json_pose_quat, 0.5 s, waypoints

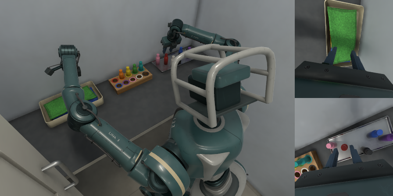R 531 -412 113, 34 -15 -93, -40 -92 0, 37. L 647 189 155, 23 14 -96, 91 -39 16, 44. Base. Camera -73 391 781, 47 -47 -75, -72 -69 -2
{"right": {"position": [0.531, -0.412, 0.113], "rotation": [0.038, 0.962, -0.199, 0.185], "gripper": 0.037}, "left": {"position": [0.647, 0.189, 0.155], "rotation": [0.006, 0.821, 0.553, 0.138], "gripper": 0.044}, "base": [0.000, 0.000, 0.000]}

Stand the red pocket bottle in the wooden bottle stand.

{"right": {"position": [0.534, -0.412, 0.081], "rotation": [0.041, 0.959, -0.203, 0.192]}, "left": {"position": [0.647, 0.189, 0.154]}}
